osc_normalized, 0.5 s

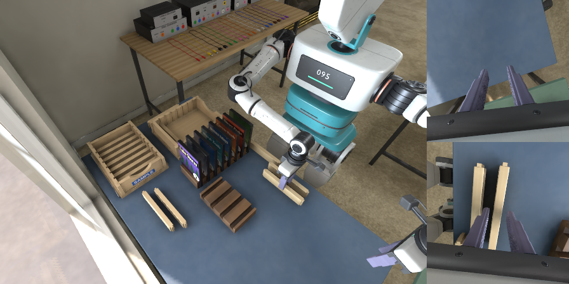R 358 95 818, 0 0 -100, 100 -1 0, 35. L 478 437 1008, -3 -13 -99, -98 22 0, 38. Base. Camera 917 279 1693, -43 -48 -77, -74 68 -1

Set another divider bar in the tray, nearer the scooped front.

[-0.001, -0.004, -0.144, 0.000, 0.000, 0.000, 0.45, 0.000, 0.000, 0.000, 0.000, 0.000, 0.000, 0.40, 0.000, 0.000, 0.000]
